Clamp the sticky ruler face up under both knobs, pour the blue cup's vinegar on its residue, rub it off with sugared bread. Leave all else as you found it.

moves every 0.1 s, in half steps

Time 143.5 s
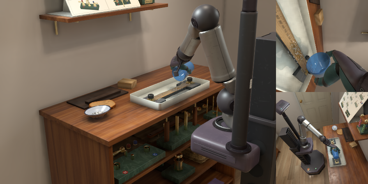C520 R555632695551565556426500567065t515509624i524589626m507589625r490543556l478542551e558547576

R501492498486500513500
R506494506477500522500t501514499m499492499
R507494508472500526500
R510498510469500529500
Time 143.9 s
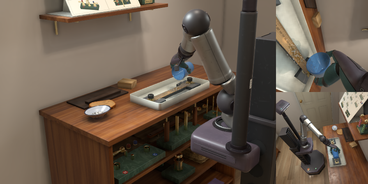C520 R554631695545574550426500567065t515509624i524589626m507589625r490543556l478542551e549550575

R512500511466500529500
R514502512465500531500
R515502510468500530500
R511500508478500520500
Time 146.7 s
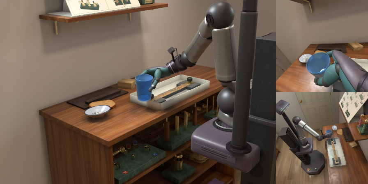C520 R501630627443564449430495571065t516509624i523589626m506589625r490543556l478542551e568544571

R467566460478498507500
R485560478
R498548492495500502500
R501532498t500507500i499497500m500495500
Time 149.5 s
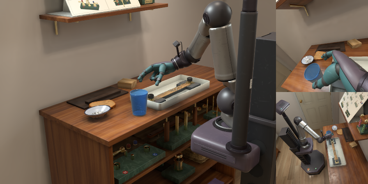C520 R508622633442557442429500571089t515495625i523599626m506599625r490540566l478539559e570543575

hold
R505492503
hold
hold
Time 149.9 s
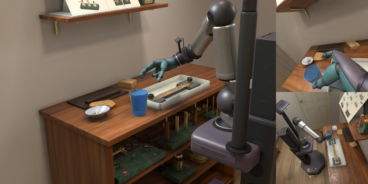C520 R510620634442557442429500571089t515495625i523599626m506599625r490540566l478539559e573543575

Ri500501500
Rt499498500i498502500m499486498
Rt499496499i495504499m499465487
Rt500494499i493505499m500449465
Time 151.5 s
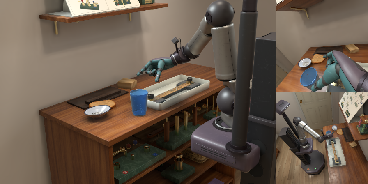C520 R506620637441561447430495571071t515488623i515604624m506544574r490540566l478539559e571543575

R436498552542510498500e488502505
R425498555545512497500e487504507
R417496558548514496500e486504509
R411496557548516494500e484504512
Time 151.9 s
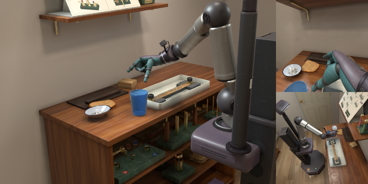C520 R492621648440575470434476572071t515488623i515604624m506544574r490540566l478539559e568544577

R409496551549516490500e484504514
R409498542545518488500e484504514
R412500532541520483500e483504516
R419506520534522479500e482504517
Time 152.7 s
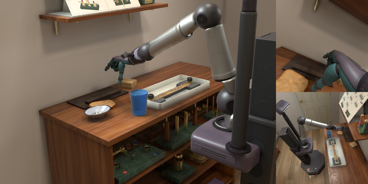C520 R464625658460590515441462571071t515488623i515604624m506544574r490540566l478539559e562546583

R466532450497508467500e483506518
R475532441495504468500e486506518
R484532437492500468500
R490528438491498470500
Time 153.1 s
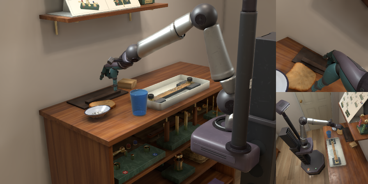C520 R460631650477596514437474573071t515488623i515604624m506544574r490540566l478539559e559547586

R494522443488498476500
R499516452488496480500
R502510462492496485500
R503504477496498491500
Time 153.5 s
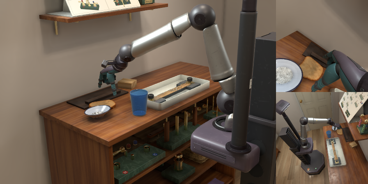C520 R459635639492599507433489573071t515488623i515604624m506544574r490540566l478539559e558547588

hold
R502498496498500499500
hold
R502498501
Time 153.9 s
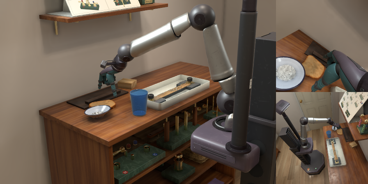C520 R459635637494600506432491573071t515488623i515604624m506544574r490540566l478539559e558547588

hold
R502500501t500507501i500493501
R503508499t500512501i500488501
R503518499t500514501i500488501
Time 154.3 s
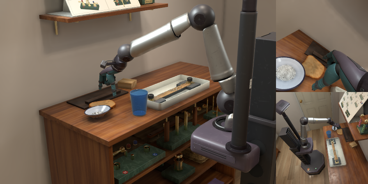C520 R459636638494600506432492573065t515491624i515599626m506544574r490540566l478539559e557547588

R503524499t500511498
R502528501t500510492i500493490
R504528502t501513484i500491486
R504528500t501511485i501490483
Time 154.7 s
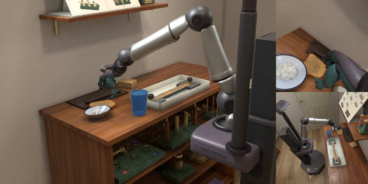C520 R459641638494600506432492573039t516510617i516583618m506544574r490540566l478539559e555548588

R503526499t501511489i501490489
R503526499t500504496i501491495e488506505
R502526501t500505498i500497498
R504524502t500501499i500499499
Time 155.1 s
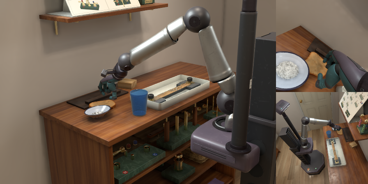C520 R459645637494600506432491573025t516519607i517573608m506544574r490540566l478539559e553549589

R503516499t500504499i500498499m500500499r500500499l501501499
Rt500499500i500499500m501500500r500501500l501500500
Rt500501500i500496500m500500499r500500499l500500499
Rt501504499i501494499m500500497r500500497l500500497
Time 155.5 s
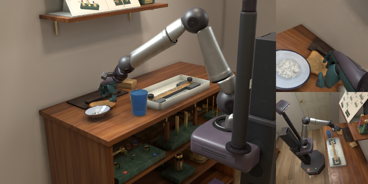C520 R459648637494600506432492573022t516521606i517572607m506544574r490540566l479539559e552550589

Rt500501500i500498500m500499500r500500501l500500501
Ri499502501m500500501
Ri499504501r500500502l500500502
hold
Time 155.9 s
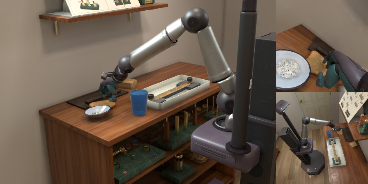C520 R459648637494600506432492573020t516522606i517571608m506544574r490540566l479539560e552550589

R504496502
hold
hold
hold
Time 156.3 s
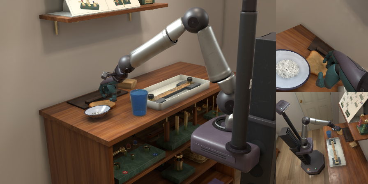C520 R459648638494600506432492573021t516522606i517572608m506544574r490540566l478539559e552550589

R503512499502500501500
R503528499503500504500
R503544499504500505500
R503550499504500505500
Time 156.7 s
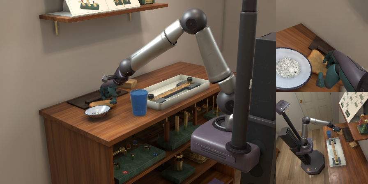C520 R459651638493600507432490573021t516522606i517572608m506544574r490540566l478539559e549551587

R503546499
R503536499t501501500i500499500
R502520501504500505500t500502499i500497499r500500499
R498510504508500506500t501504500i501495500r500500501
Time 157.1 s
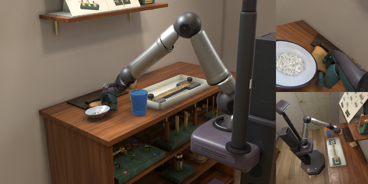C520 R459659638492599509433488573021t517522606i517572607m506544574r490540566l478539559e544554583

R498502504508500506500t501504500r500500501
R497500505506500506500i501496501
R497500505505500507500i500496500
R497500505505500507500t500502500i500495500
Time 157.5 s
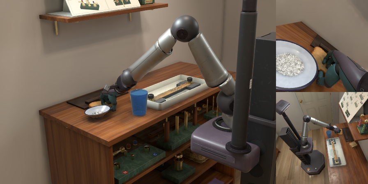C520 R458659639488598513433482572015t517526606i518567608m506544574r490540567l478539559e540556575

R497500505506500506500t500503500i500495500r500500499
R496502507t500501500i500499500
R498506508497500496500t500504499i500497499m500500499r500500498l501500499
R499502506491500491500t501507498i501495498m500500497r500500497l501500497
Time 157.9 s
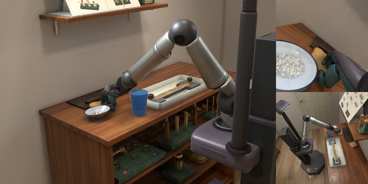C520 R458659639486598515433479572012t517527606i518563607m506544574r490540566l479539559e538557572

R498498508486500488500r500500497
R497494505482500483500i501495499m500500497r500500497
R498490504473500474500t500504499m500500497r500500497l501500498
R498490504463500467500i500497500m500500497r500500497l501501498
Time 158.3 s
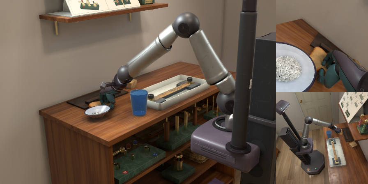C520 R457659640496600505433494574004t518532605i519558606m506544570r490540562l479539556e544554592

R498492504454500459500t500504499i500497499m500500497r500500497l500501498
R497492501456498463500i500496499m500500497r500500497l500500498
R500494500470498475500t501504499m500500497l500500498
Ri500497500m500500497r500501498l500501498
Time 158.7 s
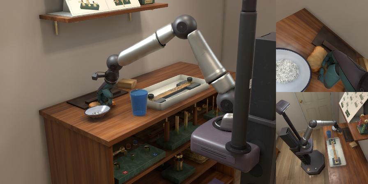C520 R457658640518597481435526571000t518535604i519555606m506544566r490540559l479540553e544560609

Rt500504500i500497500r500501498l500501498
R504498502498500499500m500501498
R503492506t500504500i501496499r499501499l500501499
R505486512
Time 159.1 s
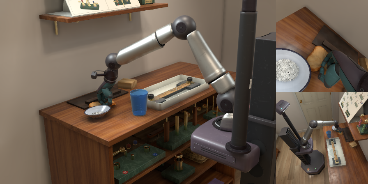C520 R458657640519596479435528570000t518537605i519554607m506545563r490541557l479541552e544560610

R507476517i501496499r499501499l500501499
R505470521t500504498i500496498r500502499
R500464521i500496498
R498468517
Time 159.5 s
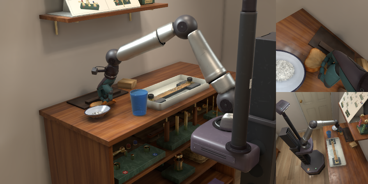C520 R458653643520596479435529570000t518538605i519553607m506545563r490543556l478542551e545560611

R499478511i501496498
hold
hold
Rt501504499
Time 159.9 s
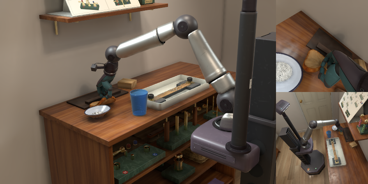C520 R457650644520596479435529570000t518538605i519553607m506545563r490543556l478542551e546560611

hold
hold
Rt500505498i500495498
hold
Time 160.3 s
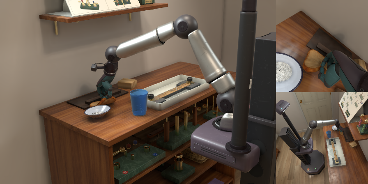C520 R457650644520596479435529570000t518538606i519553607m506545563r490543556l478542551e546560611

hold
Ri501495497
hold
hold
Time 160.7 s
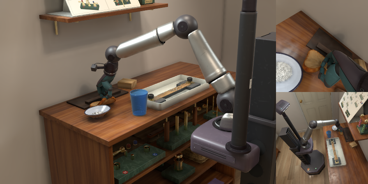C520 R457650644520596479435529570000t517538606i519553608m506545563r490543556l478542551e546560611

hold
hold
hold
hold
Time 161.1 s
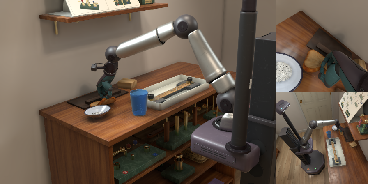C520 R457650644520596479435529570000t517538606i519553608m506545563r490543556l478542551e546560611

hold
hold
hold
hold
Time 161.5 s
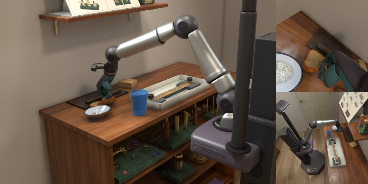C520 R457650644520596479435529570000t517538606i519553608m506545563r490543556l478542551e546560611

hold
hold
hold
hold
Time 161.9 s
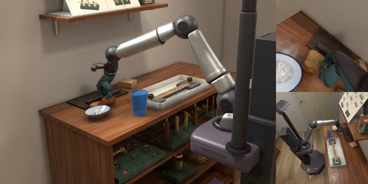C520 R457650644520596479435529570000t517538606i519553608m506545563r490543556l478542551e546560611

hold
hold
hold
hold
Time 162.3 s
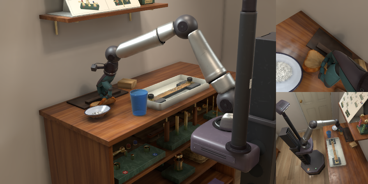C520 R457650644520596479435529570000t517538606i519553608m506545563r490543556l478542551e546560611

hold
hold
hold
R503480499504500505500
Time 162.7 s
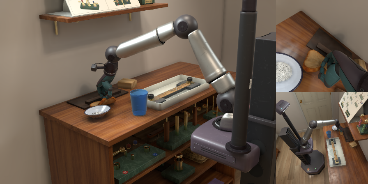C520 R457650644520596479435529570000t517538606i519553608m506545563r490543556l478542551e546560611

R504458497510500510500
R506432497517500516500
R504418493520502518500
R498422478517516516500
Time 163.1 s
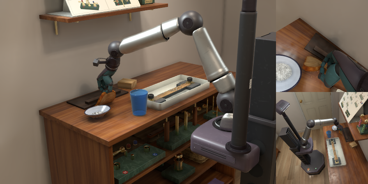C520 R458641644512598487433517572000t517538606i519553608m506545563r490543556l478542551e551554605

R489436458512534511500
R477456429504558505500
R468472408500578500500
R464482394496588498500
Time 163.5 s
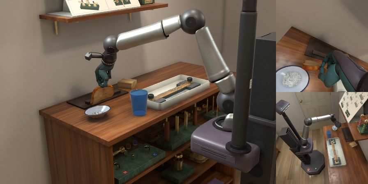C520 R454632636505599490452511587000t517538606i519553608m506545563r490543556l478542551e549553595

R463484392496592498500
R465484393494592499500
R466486393494590499500
R470488404494582499500
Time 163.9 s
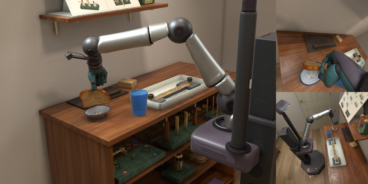C520 R447630617499599486505514599000t517538606i519553608m506545563r490543556l478542551e535560585

R474490418496570500500
R482492440496550500500
R490494459497534501500
R498496478497518501500
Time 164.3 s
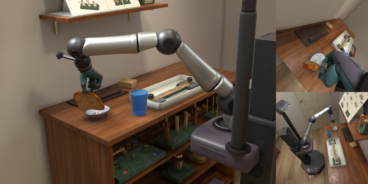C520 R442628603492599485545516588000t517539606i519553608m506545563r490543556l478542551e525569581

R500498491
hold
hold
hold
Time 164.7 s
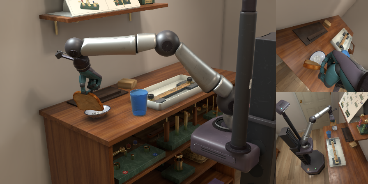C520 R442628601492598485548517586000t517539606i519553608m506545563r490543556l478542551e524569580

hold
hold
hold
hold
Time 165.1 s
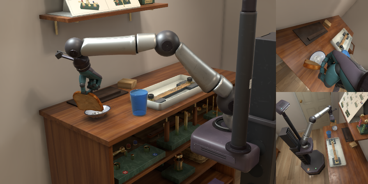C520 R442628601492598485548517586000t517539606i519553608m506545563r490543556l478542551e524570580

hold
hold
hold
hold
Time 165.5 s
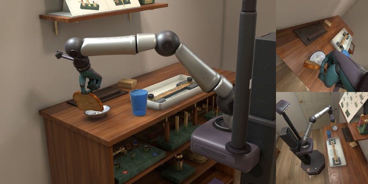C520 R442628601492598485548517586000t517539606i519553608m506545563r490543556l478542551e524569580

hold
hold
hold
hold
